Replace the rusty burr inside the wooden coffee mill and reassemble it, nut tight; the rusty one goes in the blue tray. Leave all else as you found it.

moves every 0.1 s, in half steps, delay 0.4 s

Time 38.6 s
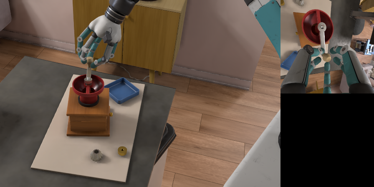C540 R473668484455586478443491582032t500477647i523493647m514519647r485520647l477493647e558563430

R501494498506500501500t500510494l513504492
R502490497509498501500m493491494r506492494
R503484495513498501500
R503480495518498502500
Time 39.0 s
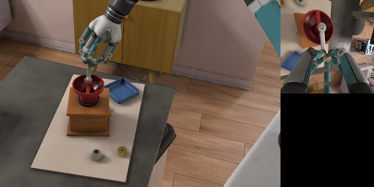C540 R473668484455586478443491582019t500482646i517495646m510513645r489514645l483495646e558562430

R503474495516500501500i488503494r506492495l512503494
R504472498510500499500
R503468499504500500500
R504462498
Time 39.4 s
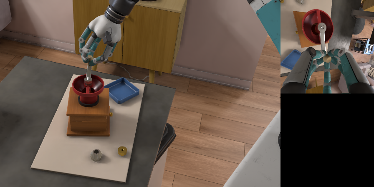C540 R473666483454588484443485581018t500482646i516495645m510513645r490514644l483495645e559558426

R512470496
R525482494
R545500488500502500500
R564512483500504500500
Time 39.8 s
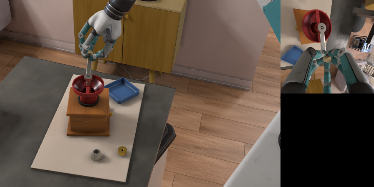C540 R473660483454588490443479579018t500482646i516495645m510513645r490514645l483495645e561554423

R581530479500506500500
R587546476500508500500
R585562477498510499500m494491494r505492495l513502493
R574572480498510499500
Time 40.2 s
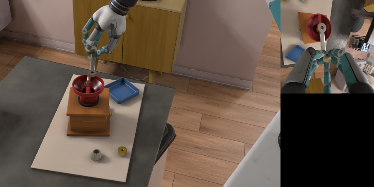C540 R481659481454588491444479580018t500482646i516495645m510513645r490514645l483495645e566549420

R563582482500510500500
R553590486500510500500
R542596488500510500500
R534598490500510500500
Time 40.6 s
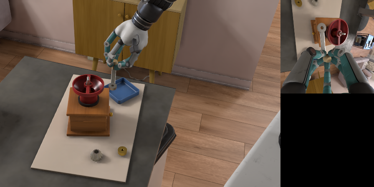C540 R496669477453588493449479583018t500482646i516495645m510513645r490514645l483495645e571546420

R523592493
R512580496500504500500
R506560499
R504542498
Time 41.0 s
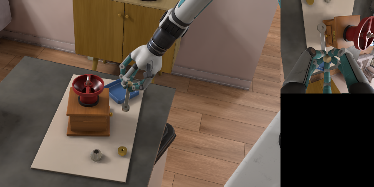C540 R506689474453588497455479587018t500482646i516495645m510513645r490514645l483495645e569553428

R504528498
R501518498
R500508500
hold
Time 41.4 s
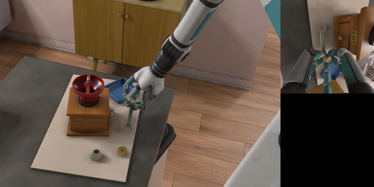C540 R508705474453588498457479588018t500482646i516495645m510513645r490514645l483495645e565561434

Rt500510495i488502493m495491495
hold
hold
hold
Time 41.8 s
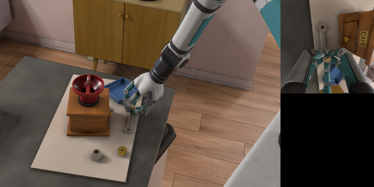C540 R508709474453588498457479588018t500483645i516495645m509513645r489514645l483495645e564563436

R501500498
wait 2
R501500498500502500500t500507496i491501496m497493496r505494497l510502495
Rt500502499i497500499m499497499r502498499l503501499
R501498498500502500500t500499500i501500500m500501500r499500500l499500500
R501496498r499500500
Rt500499500m500501500r499500500l499499500
